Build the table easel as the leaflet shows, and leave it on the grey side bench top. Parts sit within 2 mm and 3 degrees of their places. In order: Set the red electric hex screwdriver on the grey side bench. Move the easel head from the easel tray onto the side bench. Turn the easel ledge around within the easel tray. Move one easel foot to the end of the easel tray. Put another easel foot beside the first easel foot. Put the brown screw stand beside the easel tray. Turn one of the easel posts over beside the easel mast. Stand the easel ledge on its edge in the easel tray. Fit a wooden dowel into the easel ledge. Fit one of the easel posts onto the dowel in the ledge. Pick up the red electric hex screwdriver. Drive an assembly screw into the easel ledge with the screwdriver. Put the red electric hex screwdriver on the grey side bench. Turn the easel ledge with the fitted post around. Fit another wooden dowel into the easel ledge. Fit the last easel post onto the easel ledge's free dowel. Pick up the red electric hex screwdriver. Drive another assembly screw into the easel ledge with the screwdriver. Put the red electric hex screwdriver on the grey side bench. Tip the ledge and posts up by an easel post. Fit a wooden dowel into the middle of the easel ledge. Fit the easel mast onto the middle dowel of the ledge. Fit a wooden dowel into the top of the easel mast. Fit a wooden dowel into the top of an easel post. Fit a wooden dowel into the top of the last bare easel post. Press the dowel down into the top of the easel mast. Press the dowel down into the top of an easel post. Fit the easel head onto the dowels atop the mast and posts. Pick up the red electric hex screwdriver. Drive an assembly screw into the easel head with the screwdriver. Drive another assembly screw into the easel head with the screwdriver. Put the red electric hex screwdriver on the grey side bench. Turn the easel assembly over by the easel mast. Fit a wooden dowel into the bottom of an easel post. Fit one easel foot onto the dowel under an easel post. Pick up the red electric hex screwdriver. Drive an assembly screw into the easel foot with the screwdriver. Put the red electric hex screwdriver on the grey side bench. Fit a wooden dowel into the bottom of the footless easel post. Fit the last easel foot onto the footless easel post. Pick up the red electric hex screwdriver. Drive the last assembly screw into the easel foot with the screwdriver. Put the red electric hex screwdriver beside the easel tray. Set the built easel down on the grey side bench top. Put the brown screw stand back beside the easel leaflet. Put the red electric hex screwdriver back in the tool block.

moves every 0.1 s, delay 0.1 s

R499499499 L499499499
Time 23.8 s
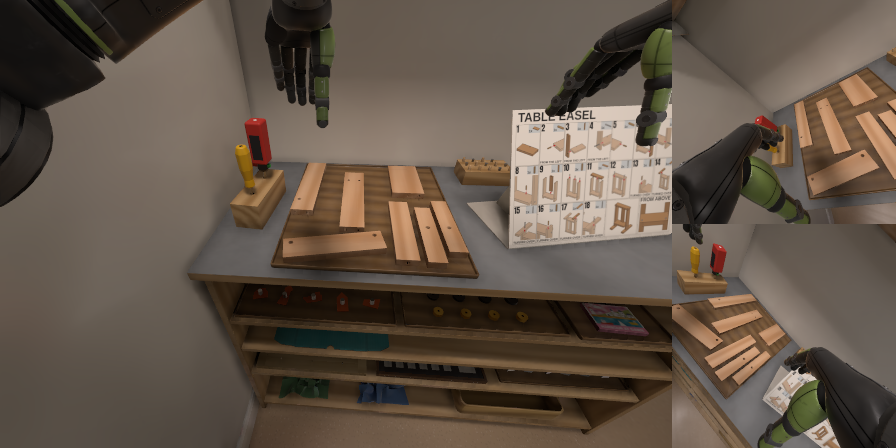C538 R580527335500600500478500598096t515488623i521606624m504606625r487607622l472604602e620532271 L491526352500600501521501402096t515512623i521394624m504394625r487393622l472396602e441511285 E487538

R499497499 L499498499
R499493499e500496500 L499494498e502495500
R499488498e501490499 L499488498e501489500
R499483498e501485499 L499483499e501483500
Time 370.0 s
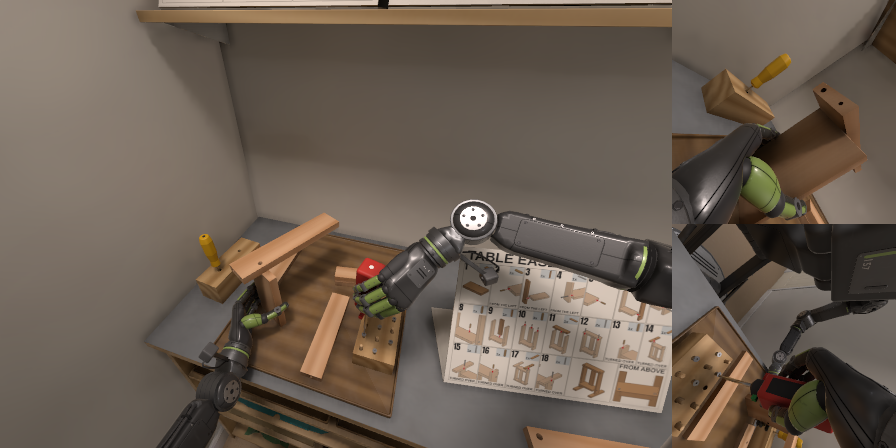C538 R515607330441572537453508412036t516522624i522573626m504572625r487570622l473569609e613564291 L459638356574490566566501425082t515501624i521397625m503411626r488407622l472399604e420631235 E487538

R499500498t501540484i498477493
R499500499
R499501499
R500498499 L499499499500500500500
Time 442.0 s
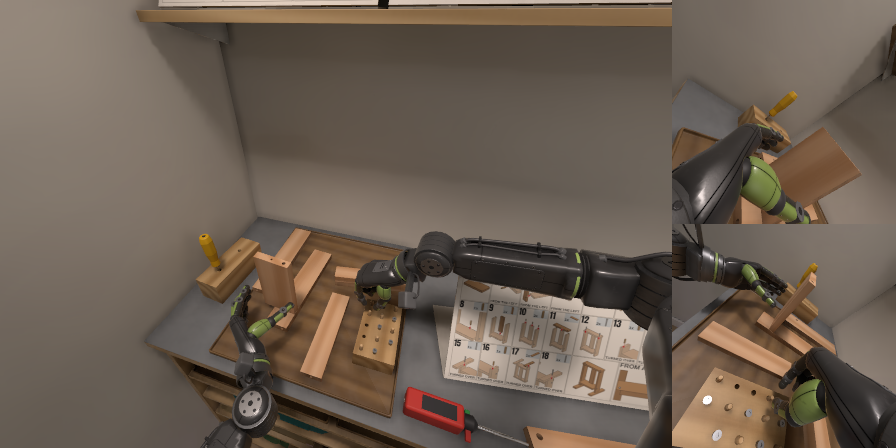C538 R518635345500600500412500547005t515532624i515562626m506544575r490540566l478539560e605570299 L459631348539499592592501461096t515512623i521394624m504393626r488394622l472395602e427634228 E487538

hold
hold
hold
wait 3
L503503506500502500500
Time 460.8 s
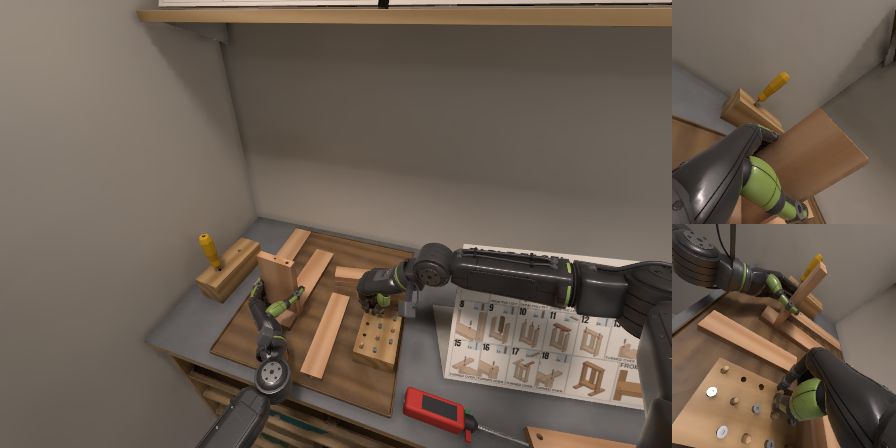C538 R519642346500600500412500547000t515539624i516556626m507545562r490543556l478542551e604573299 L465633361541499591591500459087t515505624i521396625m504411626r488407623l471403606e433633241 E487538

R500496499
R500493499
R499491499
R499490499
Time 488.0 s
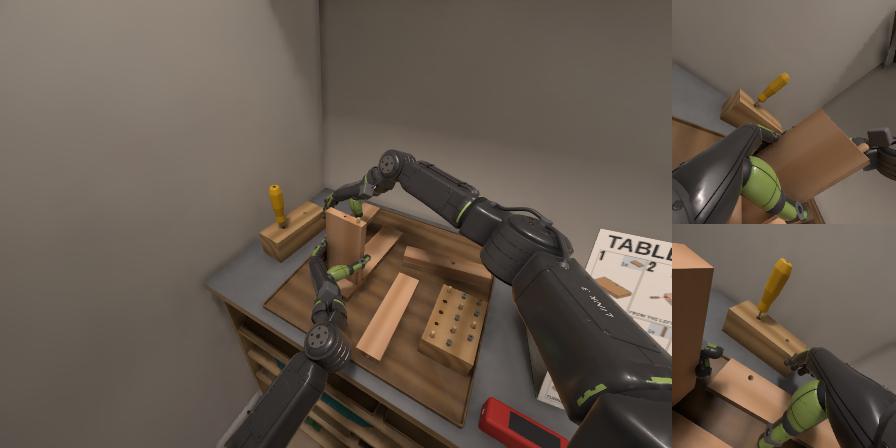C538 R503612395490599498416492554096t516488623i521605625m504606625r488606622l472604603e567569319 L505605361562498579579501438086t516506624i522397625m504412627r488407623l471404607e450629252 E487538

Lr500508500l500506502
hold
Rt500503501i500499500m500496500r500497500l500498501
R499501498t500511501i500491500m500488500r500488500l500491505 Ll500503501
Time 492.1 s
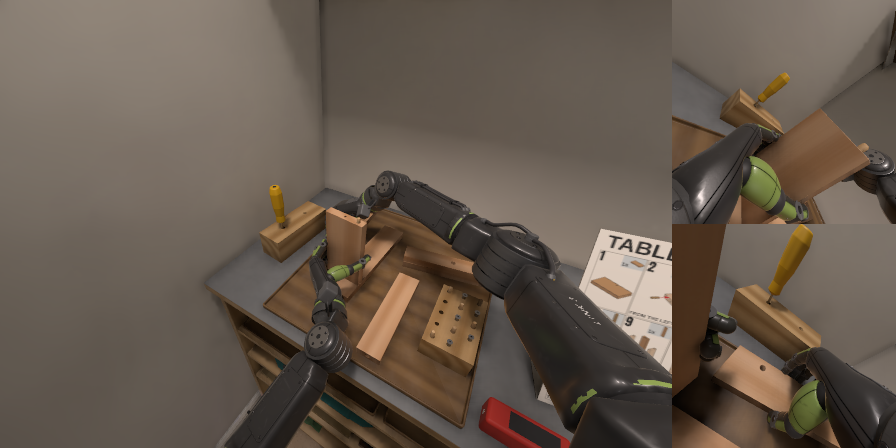C538 R502624395489599499417492554054t514515625i521583626m504584625r488584622l472577609e565575318 L505605361562498578578501438086t515506624i522397625m504412627r488408623l471405607e450629252 E487538

R508499497
R510499497 Ll500505502
R510499497
R510499497
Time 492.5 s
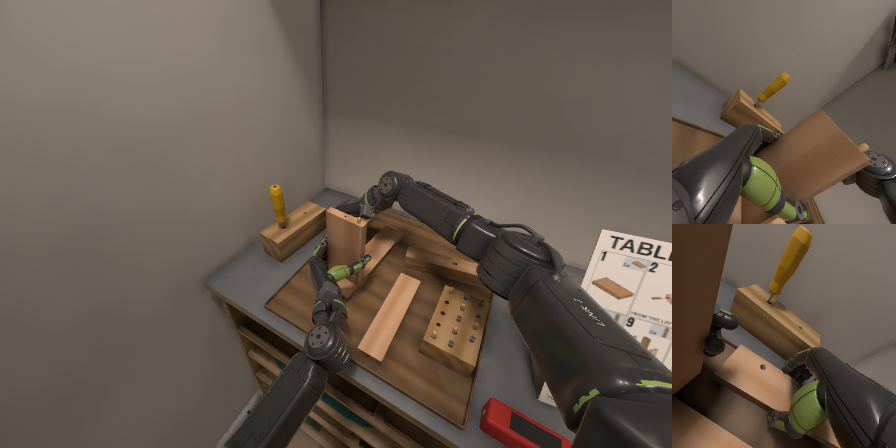C538 R504624394489599499416491554054t515516624i521584625m504586626r488585622l472577609e568576317 L505605361562498578578501438086t515506624i522397625m504412627r488407623l471404607e450629252 E487538

hold
hold
hold
R504499498
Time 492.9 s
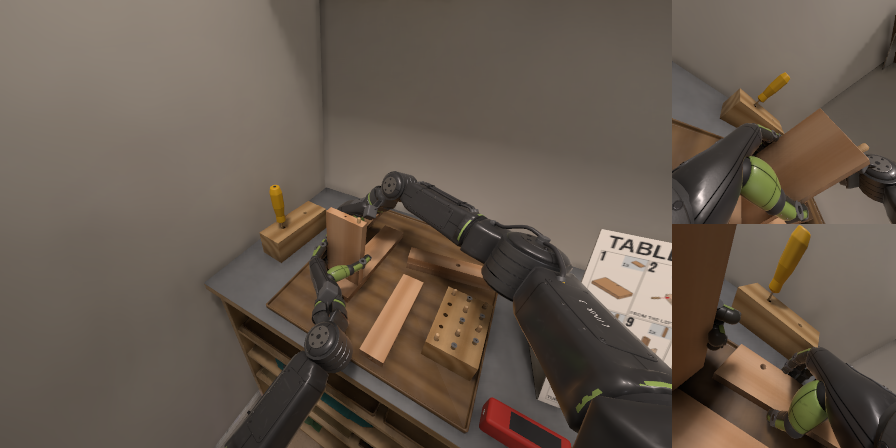C538 R505624394489599499417491554054t516516624i521584625m504586626r488585622l472577609e569576317 L505605361562498578578501438086t515506624i522397625m504412627r488407623l471404607e450629252 E487538

R500498498500500500500
hold
hold
hold
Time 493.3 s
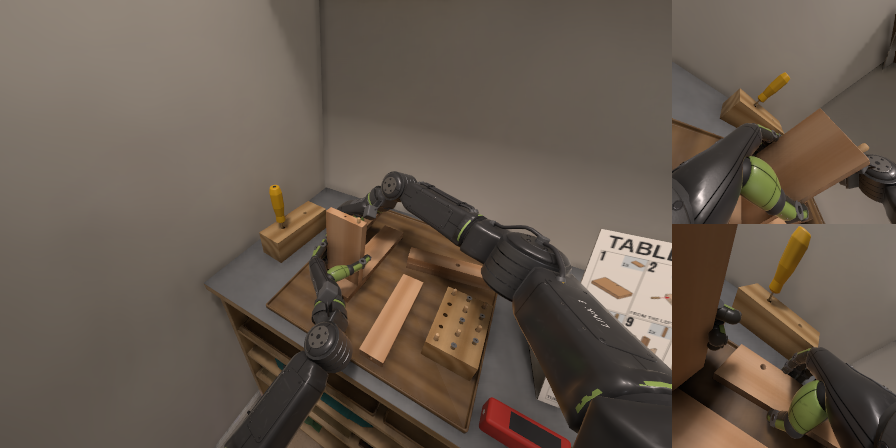C538 R505624394488599499416491554054t515516624i521584625m504585626r488585622l472577609e569576317 L505605361562498578578501438086t515506624i522397625m504412627r488407623l471404607e450629252 E487538

Rt503536489i500476496m501485497r500493500
Rt500511499i500493500m500495500r500498500
Rt500499500i500501500m500501500r500501500l500501500
Rt500497500i500503500m500503500r500503500l500504500
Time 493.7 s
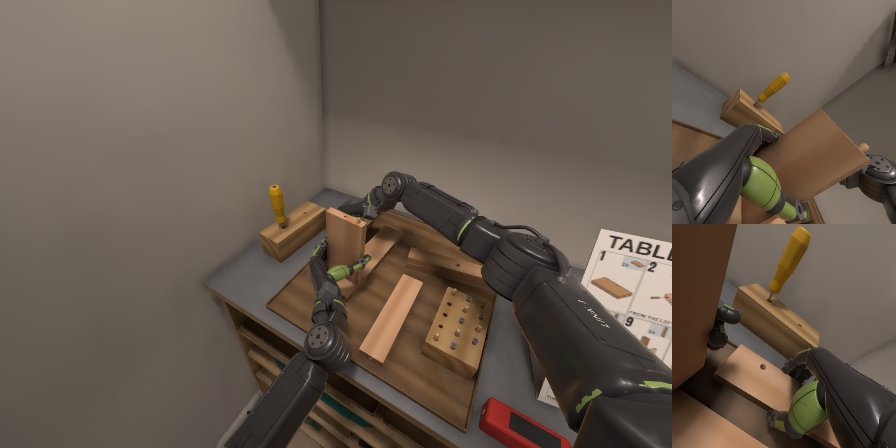C538 R505624394488599499416491554056t515514625i521585626m504586626r487585622l472577609e569576317 L505605361562498578578501438086t515506624i522397625m504412627r488407623l471404607e450629252 E487538

Rt500495499i500505500m500505500r500505500l500507500
Rt500488499i500509500m500509499r500509500l500512500
Rt500492500i500506500m500509499r500505500l501508500
Rt500497500i500500499m500502499r500499500l501503500
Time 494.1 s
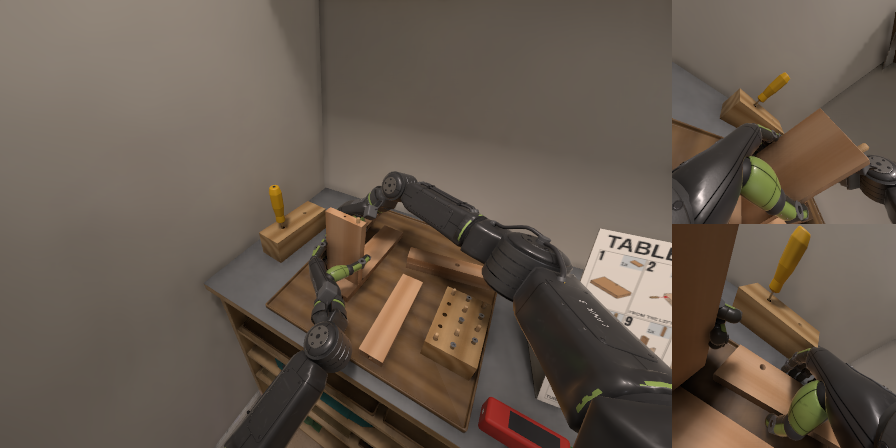C538 R505624394489599499417491554073t515505624i521593626m504594626r487593622l472589609e569576318 L505605361562498578578501438086t515506624i522397625m504412627r488407623l471404607e450629252 E487538

Rt500502500i500494500m500494500r500494500
Rm500492500
Ri500497500
R499499499
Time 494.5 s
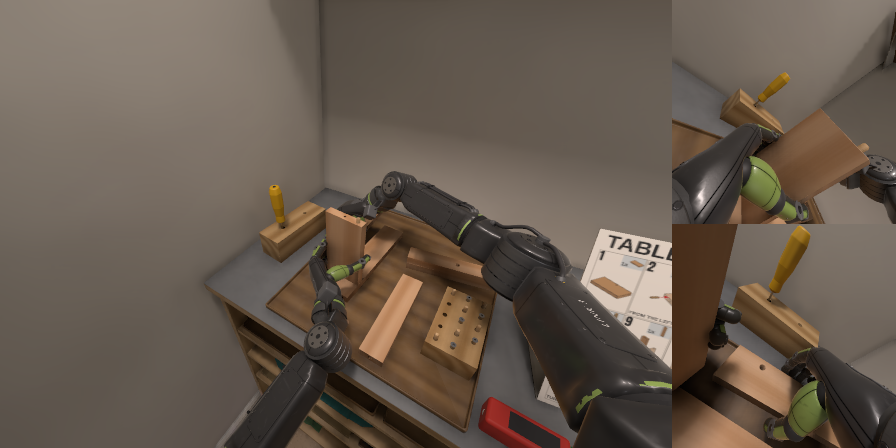C538 R505624394489599499417491554068t515506624i521588626m504589625r487588622l473590609e569576318 L505605361562498578578501438086t515506624i522397625m504412627r488407623l471404607e450629252 E487538

hold
hold
hold
hold
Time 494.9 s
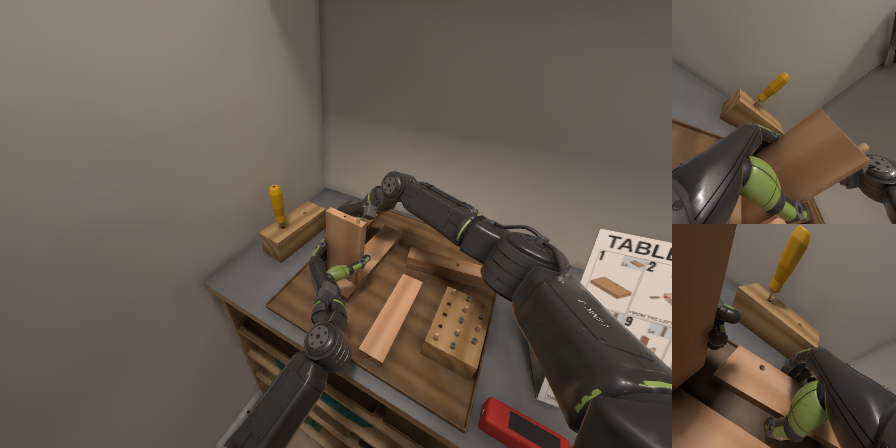C538 R505624394489599499417491554067t515506624i521588625m504588625r487588622l473590609e568576318 L505605361562498578578501438086t515506624i522397625m504412627r488407623l471404607e450629252 E487538

hold
Li499523504l501506502
hold
R500498499
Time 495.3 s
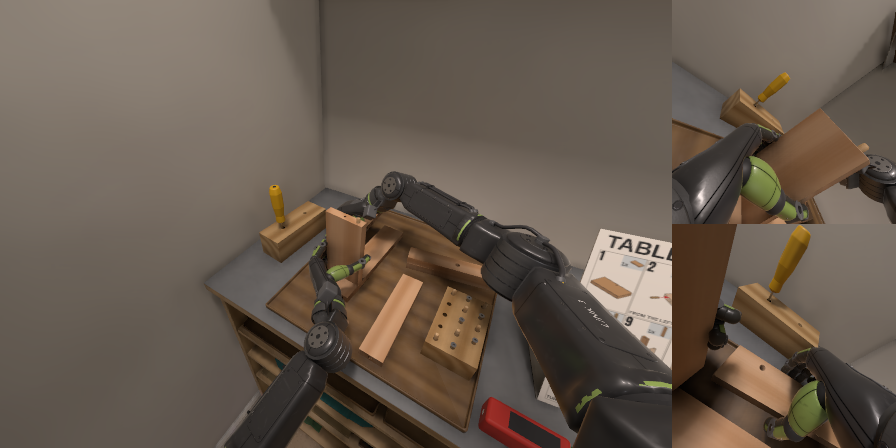C538 R505624394489599499417491554067t515506624i521588625m504588625r487588622l473590609e568576318 L505605361562498578578501438086t515506624i521397625m504412627r488407623l472404607e450629252 E487538

R502497499 Ll500503501
R503497499500501499500
hold
hold
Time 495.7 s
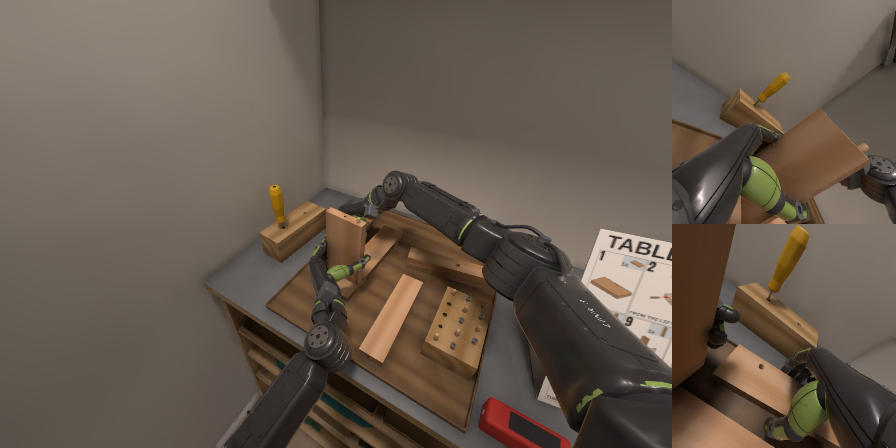C538 R506624394489599499417492555067t515506624i521588625m504588625r487588622l473590609e569576317 L505605361562498578578501438086t515505624i521396625m504412627r488407623l472404607e450629252 E487538

Rt500504500i500497500m500498500r500498500l500499500
Rt500506500i500494500m500495500r500495500l500496500
Rt500506500l500496500
Rt500505500i500501500m500495500r500495500l500496500
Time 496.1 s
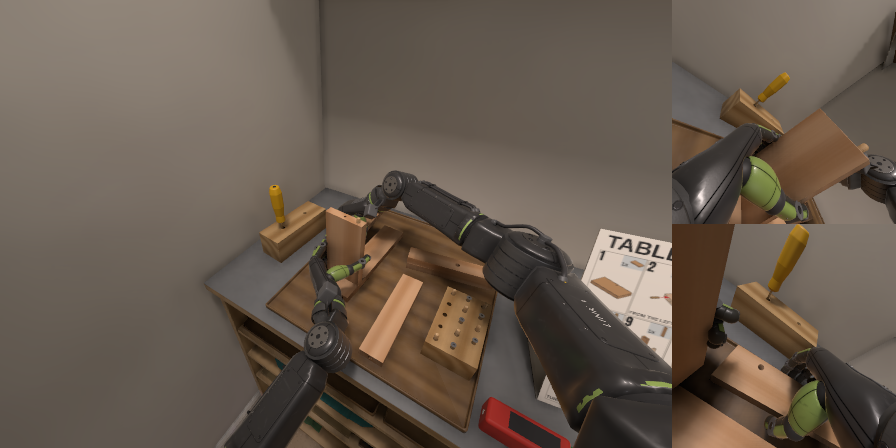C538 R506624394489599499417492555059t515510624i521584625m504585625r487585622l473586609e569576317 L505605361562498578578501438086t515505624i521397625m504412627r488407623l472404606e450629252 E487538

Rt500500501m500495500r500500499l500496500
Rt500505500i500496500m500499500r500499500l500496500
Rt501513499i500491500m500498500
Rt501520497i500489499m500497499r500498500
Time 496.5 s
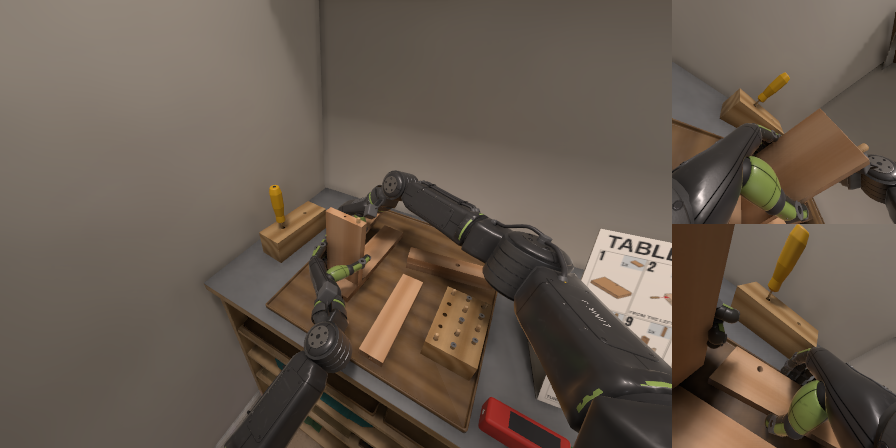C538 R506624394490599498417492555057t515511624i521583625m504583625r487584622l473581609e569575318 L505605361562498578578501438086t515505624i521396625m504412627r488407623l472404606e450629252 E487538

Rt501518498m500496499
Rt501518498i500490499m500494499r500497500l500498500
Lt499447497l499503501
hold
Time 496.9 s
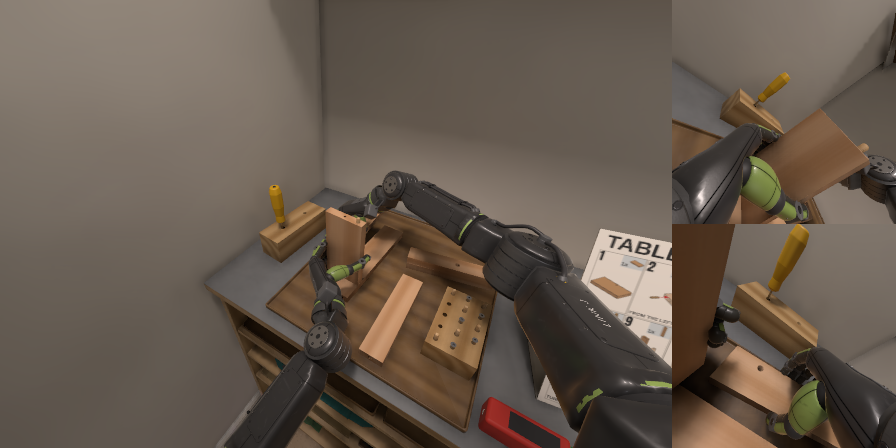C538 R506624394490599499417492555055t515512624i521582625m504583625r487584622l473579609e569576317 L505605361562498578578501438086t515505624i521396625m504412627r488407623l472404606e450629252 E487538

hold
hold
hold
hold
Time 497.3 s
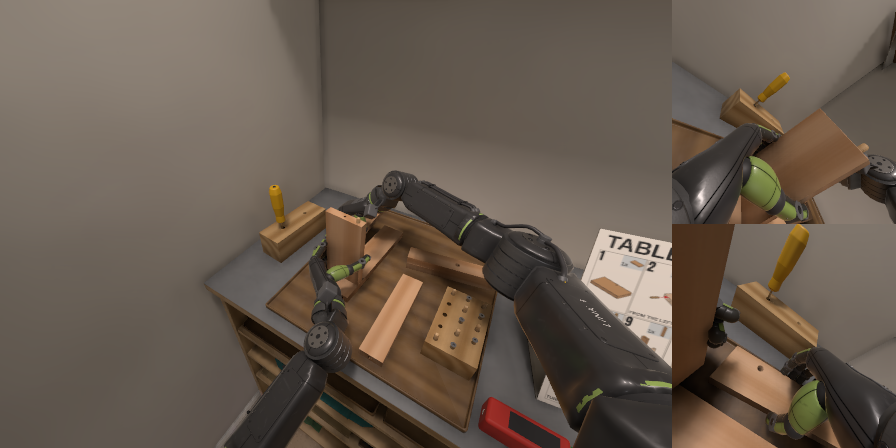C538 R506624394490599498417492555055t515512624i521582625m504583625r487584622l473579609e569575317 L505605361562498578578501438086t515505624i521396625m504412627r488407623l471404606e450629252 E487538

R499498498
hold
hold
hold
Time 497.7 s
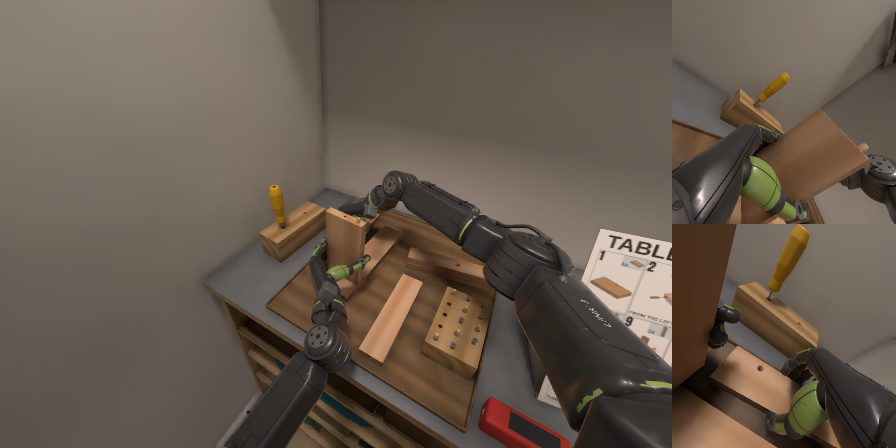C538 R506624394490599498417492555055t515512624i521582625m504583625r487584622l473579609e569576317 L505605361562498578578501438086t515505624i521396625m504412627r488407623l471404606e450629252 E487538

hold
hold
hold
hold
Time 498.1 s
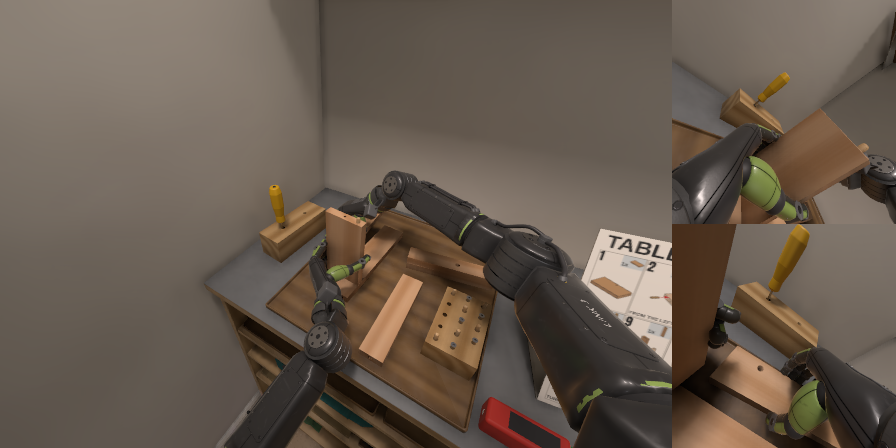C538 R506624394490599498417492555055t515512624i521582625m504583625r487584622l473579609e569576317 L505605361562498578578501438086t515505624i521396625m504412627r488407623l471404606e450629252 E487538

hold
hold
hold
hold
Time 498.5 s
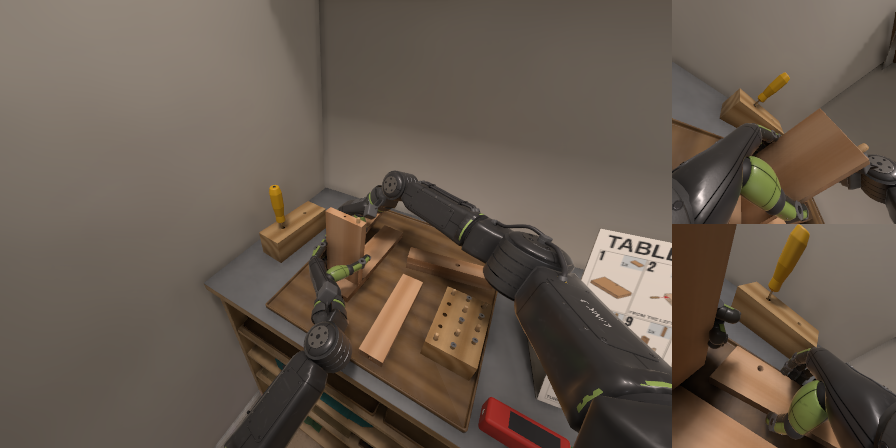C538 R506624394490599498417492555055t515512624i521582625m504583625r487584622l473579609e569576317 L505605361562498578578501438086t515505624i521396625m504412627r488407623l471404606e450629252 E487538

hold
hold
hold
hold
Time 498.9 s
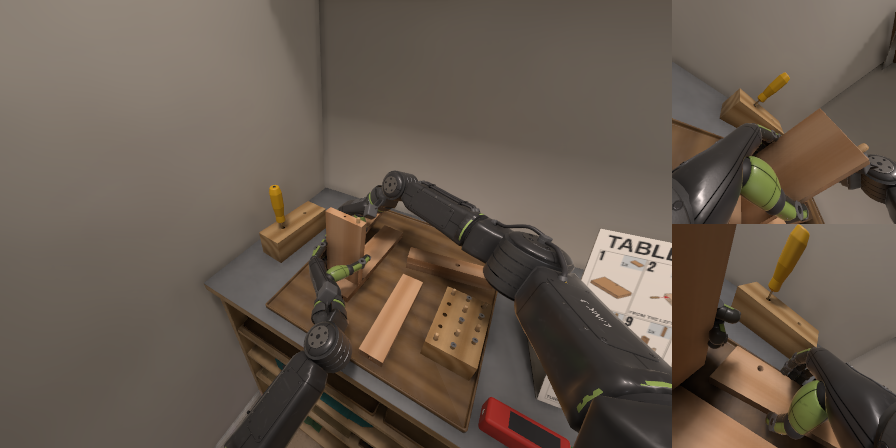C538 R506624394490599498417492555055t515512624i521582625m504583625r487584622l473579609e569576317 L505605361562498578578501438086t515505624i521396625m504412627r488407623l471404606e450629252 E487538

hold
R500498499
R501498498
R503498497
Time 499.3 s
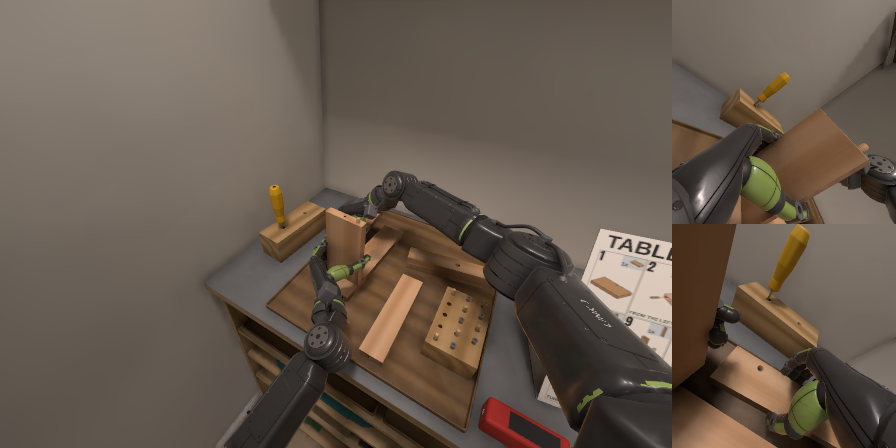C538 R506624394490599498417492555055t515512624i521582625m504583625r487584622l473579609e569576317 L505605361562498578578501438086t515505624i521396625m504412627r488407623l471404606e450629252 E487538

R504498497
R505498497
R505498496
R504498496
